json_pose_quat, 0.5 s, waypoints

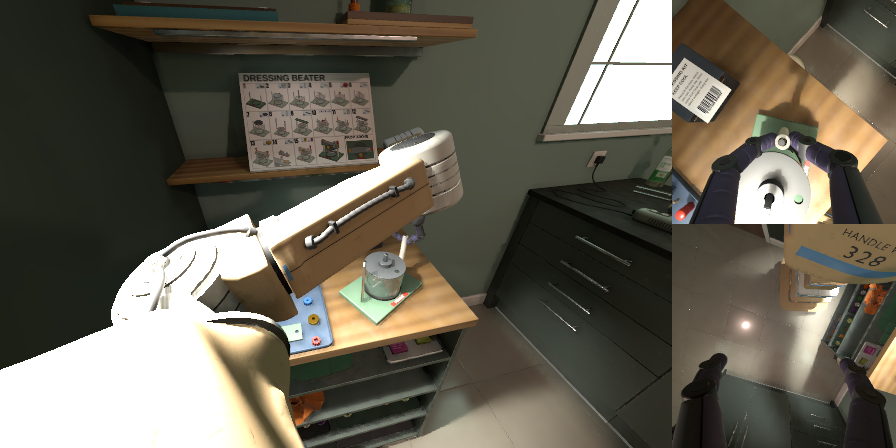R 255 -203 426, 0 0 -100, 0 100 0, 126, tips 0 -74 146, 0 74 147. L 534 500 153, 29 17 -94, 46 -89 -2, 10, tips 0 12 146, 0 -14 145. Base. Head 61 31. Camera 63 80 567, 42 75 -52, 87 -49 0
{"right": {"position": [0.255, -0.203, 0.426], "rotation": [0.001, 0.000, -1.000, 0.000], "gripper": 0.126, "thumb": [0.000, -0.074, 0.146], "index": [0.000, 0.074, 0.147]}, "left": {"position": [0.534, 0.500, 0.153], "rotation": [0.051, -0.957, -0.232, -0.164], "gripper": 0.010, "thumb": [0.000, 0.012, 0.146], "index": [0.000, -0.014, 0.145]}, "base": [0.000, 0.000, 0.000], "head": [1.060, 0.543]}

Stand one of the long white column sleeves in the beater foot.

{"right": {"position": [0.256, -0.203, 0.426], "rotation": [0.000, 0.000, -1.000, 0.000]}, "left": {"position": [0.533, 0.500, 0.112], "rotation": [0.052, -0.957, -0.232, -0.165], "gripper": 0.000, "thumb": [0.000, -0.003, 0.139], "index": [0.000, 0.008, 0.135]}, "head": [1.060, 0.540]}
